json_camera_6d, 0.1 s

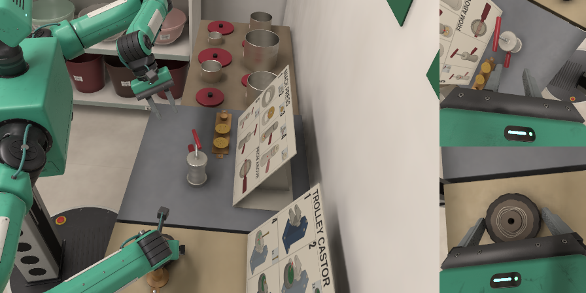R -166 286 1056, -7 25 97, 100 2 6, 108. L -155 -101 1112, 34 79 51, -92 40 0, 40. Camera 979, 4 -70 -71
{"right": {"position": [-0.166, 0.286, 1.056], "rotation": [0.004, -0.968, 0.251, 0.998, 0.020, 0.062], "gripper": 0.108}, "left": {"position": [-0.155, -0.101, 1.112], "rotation": [0.200, 0.470, -0.860, -0.918, 0.397, 0.003], "gripper": 0.040}}

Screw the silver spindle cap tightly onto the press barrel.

{"right": {"position": [-0.166, 0.288, 1.057], "rotation": [0.003, -0.968, 0.252, 0.998, 0.019, 0.061], "gripper": 0.108}, "left": {"position": [-0.155, -0.101, 1.112], "rotation": [0.201, 0.470, -0.860, -0.918, 0.397, 0.003], "gripper": 0.040}}
